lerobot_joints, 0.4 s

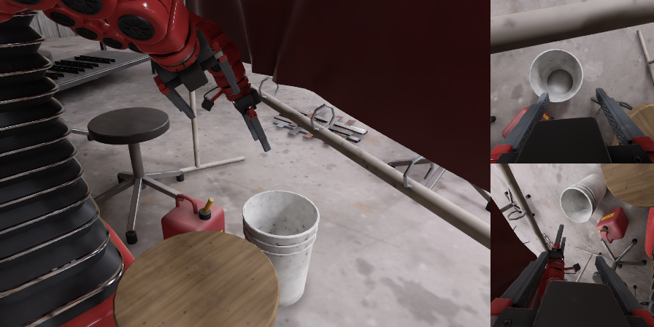R joints 3 14 -27 13 7 -33 60, 428 306 795, -35 61 -71, -44 -78 -46, 80. L joints 43 -2 26 27 43 -24 38, 324 528 611, 26 31 -91, 90 -43 11, 80. Torso joints 607. Camera 894 -14 978, -66 57 -48, 65 76 0
{"right_j1.pos": 2.9, "right_j2.pos": 14.0, "right_j3.pos": -27.3, "right_j4.pos": 12.7, "right_j5.pos": 7.2, "right_j6.pos": -33.5, "right_j7.pos": 59.6, "right_grip.pos": 100, "left_j1.pos": 42.8, "left_j2.pos": -2.1, "left_j3.pos": 26.2, "left_j4.pos": 27.0, "left_j5.pos": 43.1, "left_j6.pos": -24.1, "left_j7.pos": 38.3, "left_grip.pos": 100, "t1.pos": 607.1}

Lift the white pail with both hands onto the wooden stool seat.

{"right_j1.pos": 1.4, "right_j2.pos": 11.9, "right_j3.pos": -27.8, "right_j4.pos": 14.0, "right_j5.pos": 5.0, "right_j6.pos": -33.8, "right_j7.pos": 57.2, "right_grip.pos": 100, "left_j1.pos": 44.5, "left_j2.pos": -1.5, "left_j3.pos": 25.9, "left_j4.pos": 27.3, "left_j5.pos": 39.8, "left_j6.pos": -26.3, "left_j7.pos": 44.1, "left_grip.pos": 100, "t1.pos": 607.1}
